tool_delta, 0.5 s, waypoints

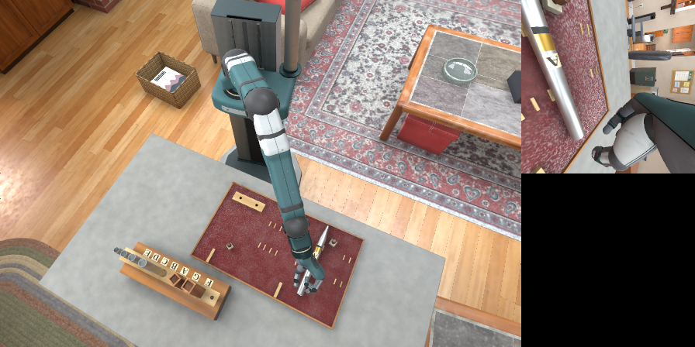R 80 1072 127, -39 75 -53, 88 14 -45, 13, tips 15 27 124, 15 67 125, 7 44 74. Base. Camera 1154, -5 89 45, 100 5 0

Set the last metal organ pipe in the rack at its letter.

R507504505500500500504t500497500i500502500m500499500 B500500500
